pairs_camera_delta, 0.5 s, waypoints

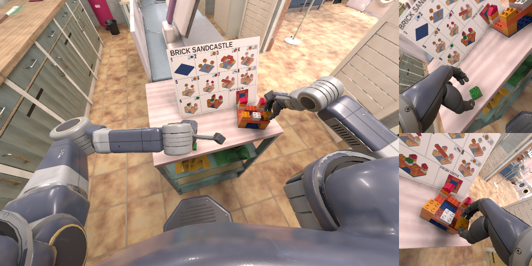R 298 -83 576, 0 54 84, 9 -84 53, 25, tips 15 26 124, 25 66 125, 7 67 125, -10 43 56, -22 42 51. L -30 29 543, 0 54 84, -5 84 -54, 48, tips 15 -15 124, 24 -79 125, 7 -78 125, -10 -40 66, -21 -39 59. Base. Camera 1389, 0 -54 -84

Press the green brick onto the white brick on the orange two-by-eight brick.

R: position x=+1 y=+3 z=+10 rotation rx=-0.6 ry=+0.8 rz=+1.3 grip=-15 thumb thumb_x=+5 thumb_y=+34 thumb_z=-14 index index_x=-3 index_y=-18 index_z=-6 middle middle_x=-2 middle_y=-17 middle_z=-7 ring ring_x=+0 ring_y=+0 ring_z=+0 little little_x=+0 little_y=+0 little_z=+0 | L: position x=+1 y=+19 z=+32 grip=-8 thumb thumb_x=+0 thumb_y=-3 thumb_z=+0 index index_x=+0 index_y=+3 index_z=+0 middle middle_x=+0 middle_y=+2 middle_z=+0 ring ring_x=-1 ring_y=+0 ring_z=+0 little little_x=+0 little_y=+0 little_z=+0
